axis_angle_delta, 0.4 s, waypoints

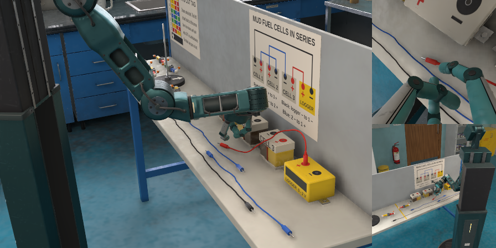R 410 254 63, -25 40 -88, 46 -75 -47, 27, tips 0 29 106, 16 9 152, -16 9 152. Base. Camera 603 -1206 743, -20 89 -40, 98 19 -7

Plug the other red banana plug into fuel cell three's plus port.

position: -1.1 1.4 -3.6; rotation: -0.03 0.05 1.00 0.5; gripper: 2.7; thumb: 0.0 0.0 -0.1; index: 0.0 0.0 0.0; middle: 0.0 0.0 0.0
